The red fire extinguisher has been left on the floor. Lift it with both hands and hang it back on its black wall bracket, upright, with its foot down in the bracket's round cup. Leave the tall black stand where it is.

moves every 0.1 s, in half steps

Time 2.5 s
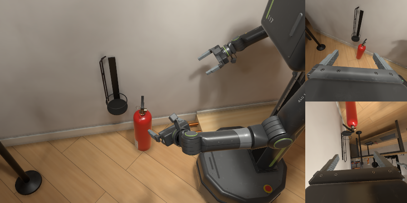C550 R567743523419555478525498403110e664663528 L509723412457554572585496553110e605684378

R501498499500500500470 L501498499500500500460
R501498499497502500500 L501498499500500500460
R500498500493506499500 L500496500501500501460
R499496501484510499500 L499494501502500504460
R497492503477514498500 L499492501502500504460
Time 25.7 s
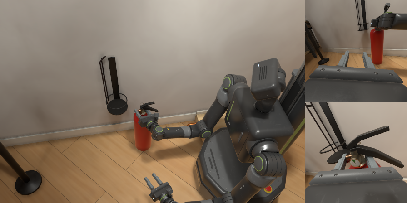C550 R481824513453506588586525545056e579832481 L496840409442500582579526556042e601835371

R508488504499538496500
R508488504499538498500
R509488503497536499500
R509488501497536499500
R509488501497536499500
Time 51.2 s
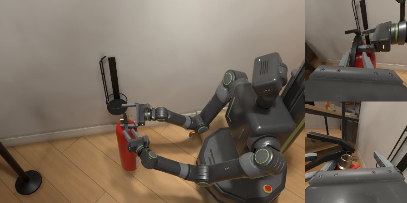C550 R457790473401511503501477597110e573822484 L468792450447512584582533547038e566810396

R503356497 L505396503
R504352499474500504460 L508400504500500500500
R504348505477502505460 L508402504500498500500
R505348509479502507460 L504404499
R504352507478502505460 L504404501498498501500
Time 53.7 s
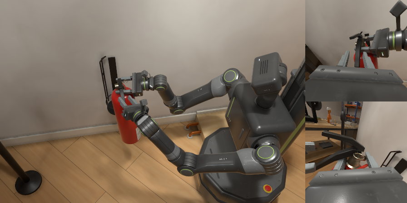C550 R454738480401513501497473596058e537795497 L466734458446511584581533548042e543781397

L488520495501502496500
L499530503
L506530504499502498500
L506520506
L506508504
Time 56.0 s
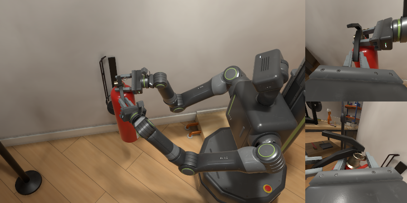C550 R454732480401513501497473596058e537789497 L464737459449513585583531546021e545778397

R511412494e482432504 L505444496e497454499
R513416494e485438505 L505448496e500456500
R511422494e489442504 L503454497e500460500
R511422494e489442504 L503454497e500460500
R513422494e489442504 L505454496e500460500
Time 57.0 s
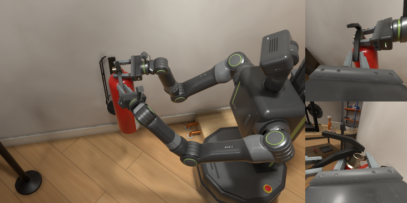C550 R454710480401512501497473596058e537767497 L464715459449513585583531546021e545757397

hold
hold
hold
hold
R510458499493498504500 L505492503
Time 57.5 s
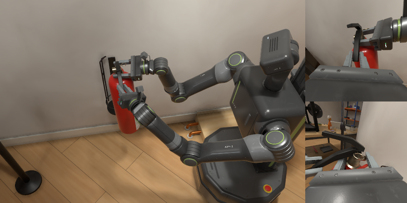C550 R454711480401513501497473596058e537767497 L464716459449513585583531546021e545757397

R508458506496498506500 L501494510503496501500
R504456520499498509500 L497494524505498503500
R500454532504498511500 L493496536507498502500
R496452541507498517500 L489496545508496504500
R496452546510498518500 L489498550508496504500
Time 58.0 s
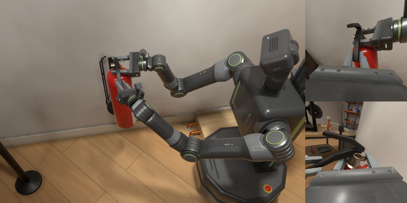C550 R451710486400509500497468595059e537767508 L461716465448509585583531547021e546756403

R495452548511498520500 L489498550508496504500
R494450546511500520500 L489496550508496504500
R497450543511500520500 L489494545506496504500
R498450539511500520500 L492494540505496503500
R499452530510500518500 L495494531505496503500
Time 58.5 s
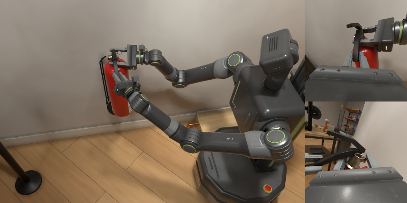C550 R447708501400495498500456590059e541766525 L456717481447503585581532550021e546751411

R501454523506502513500 L497496522505496503500
R504452511502500514500 L499492511505498503500
R508452504502500512500 L503492503504498501500
R510454499
hold
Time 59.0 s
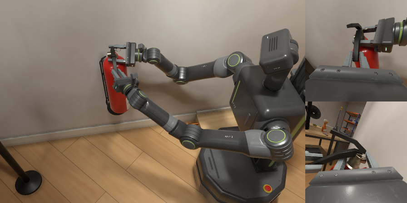C550 R445708506400492497502451587059e543766530 L454718487447501585580533550021e546748414

hold
hold
R508452498 L503494497
R506452504500500513500 L501496502506496500500
R502450514503498516500 L496498514
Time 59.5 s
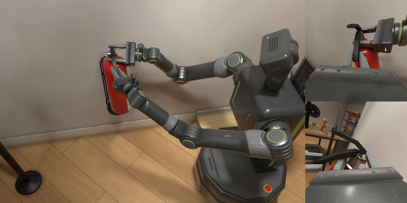C550 R445708507400492498502449586057e543765530 L454717488447499585580533550021e546748414

R499452521501498516490 L492502520506494500500
R498452526504498518490 L490506522508494499500
R497456524504498518490 L492510521506494500500
R500458519503498516500 L494508514506494500500
R502456514503500516500 L496504508
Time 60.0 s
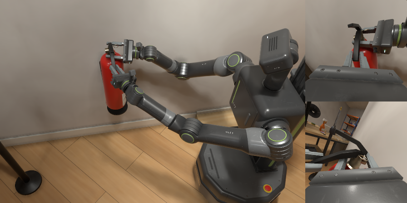C550 R441709515401486495503445583056e546764538 L451720497446495584579533552021e545742418

R506452506 L500498500
R509448501 L502494493
R510448497500500513500 L503494491504494501500
hold
hold
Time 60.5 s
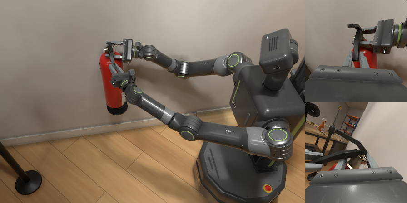C550 R440710517401486495503444583056e547764539 L450721499446493584578533553021e544740419

R513446494501500515500 L506494486
L506494486501496497500
R510448493
R510448493
hold
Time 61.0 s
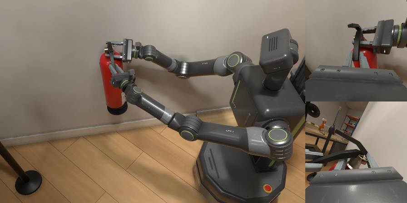C550 R440710516401486495504445583055e547764539 L450721498447494584579533552021e544739419

R511448494 L507496489
R513448496 L508496491
R515450499 L509500495
R515452501 L508502498
R515452501 L508502499
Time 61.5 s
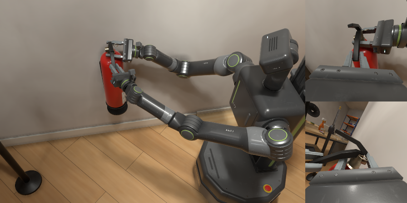C550 R441710518401486495504444583055e548764540 L450721500447494584579533552021e545739419

R515450499 L508502498
R513448496 L507500496
R513446494 L506500494
hold
hold
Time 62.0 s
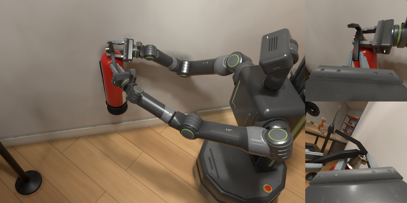C550 R441711519401486495504444583056e549764542 L451722502447493584579533552021e545739420

R507492496501500502500 L514490491501500502500
hold
hold
hold
L510480493
R507472496504500505500
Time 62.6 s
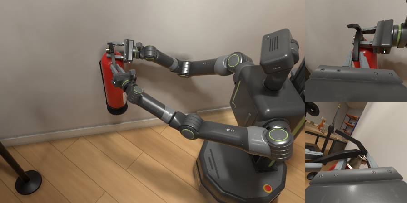C550 R441713520401486495504445583055e550765542 L451723501447494585579533552021e545739420

R505460496508500512500 L511480494
R507452496509500516500 L511480494
R508450498 L513478494
R508452498509502514500 L513478494
R507456496 L513482494
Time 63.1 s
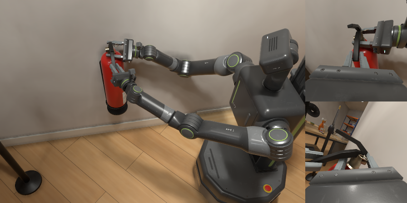C550 R441712520401485494504444583056e550765542 L450723502447494585579534551021e544737420

R507462496 L512488492
R507466496 L512492492
R507470496 L512496492
R507474496 L512500492
R507474496 L512502492
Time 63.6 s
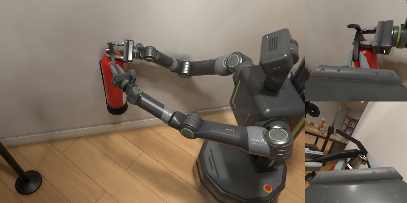C550 R441714520401484495505444583056e551766542 L450724502448494585579534551021e545738420

R507474496 L512500492
R505472496 L512498492
hold
hold
hold
R507464496 L512490492
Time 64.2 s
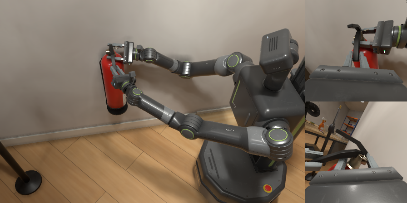C550 R441716520402484494505444583056e552767542 L450727502448494585579534551021e545739420

R507476496e489510493 L512502492e498512501
R504494494e489528493 L512520492e498530501
R504508494e489538493 L510534493e500540500
R505508496e491540492 L512534492e498540501
R506498494e489534493 L514524491e498538501
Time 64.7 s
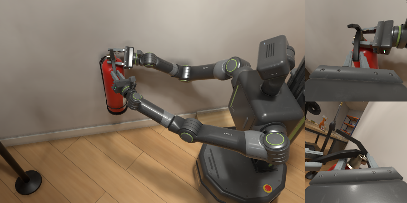C550 R441724520402484494505444583056e552776542 L450735502447494585579534551021e545747420

R506484494e487522494 L514510491e498528501
hold
hold
hold
L511498494
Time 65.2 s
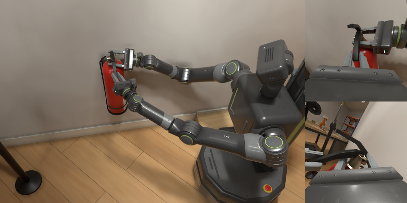C550 R441727520402483494505443582056e551779542 L451738502447493585578534552021e545751420

hold
R504474499505502509510 L511496494501500497517
L511492494
R502476499 L510488493502498499500
R500476500 L510484493
R502478499507502508514 L509490495502500499509
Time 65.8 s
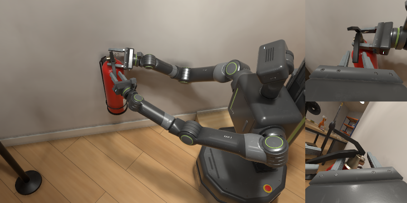C550 R441726521402481494507442581072e551778542 L451736502447493584578533552042e545751420

hold
R509488495499500503500 L510496493
R523492495496502501500 L515496482500502500500
R541496495497504503500 L524496469500504500500
R558504496496508501500 L531496454500506500500
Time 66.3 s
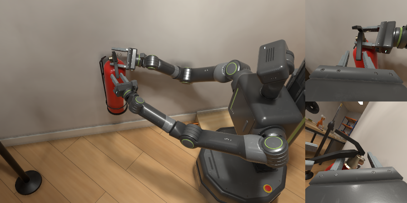C550 R445725521402479497510440580071e553780543 L453736498448493585579533551042e546756419

R569510499496512499500 L534500443500508500500
R575516497496516499500 L534500430500512500500
R572518489497520499500 L533500426500514500500
R569518478497522499500 L531498427500512500500
R566520470497522499500 L529500434500510500500
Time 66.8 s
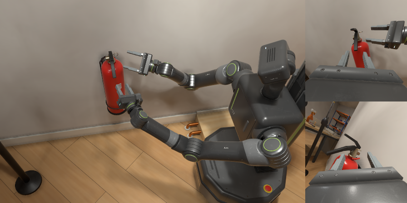C550 R465727517404478514525441577070e560790539 L462737478457493590584533543042e549769409

R555522468497520497500 L521500449500508500500
R542520474497516497500 L514498464
R523512486 L507496483501502502500
R507506496
hold
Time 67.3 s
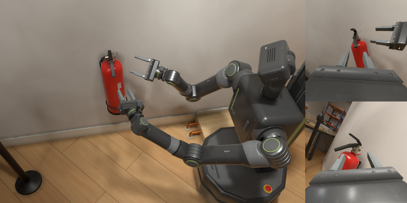C550 R473730513405479523531442575070e563799524 L464737472460493591585533540042e549773404

hold
hold
hold
R501498497
hold
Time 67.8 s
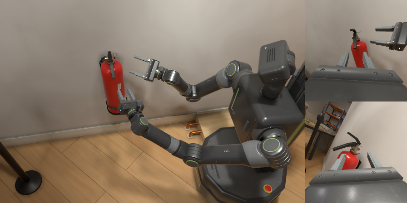C550 R473730513405479523531442575070e563799524 L464737472460493591585533540042e549773404

hold
hold
hold
hold
hold
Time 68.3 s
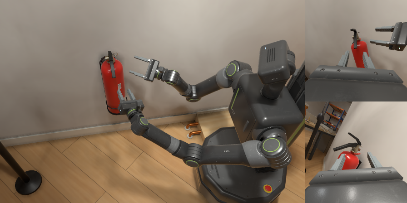C550 R472730512405479523531442575070e563799524 L464737472460493591585533540042e549773404

R503498497
hold
hold
hold
hold
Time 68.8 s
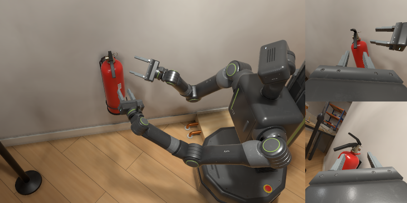C550 R473730512405479523531442575070e563799523 L464737472460493591585533540042e549773404

hold
hold
hold
hold
hold
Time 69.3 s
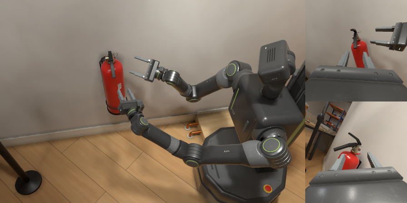C550 R473730512405479523531442575070e563799523 L464737472460493591585533540042e549773404

done
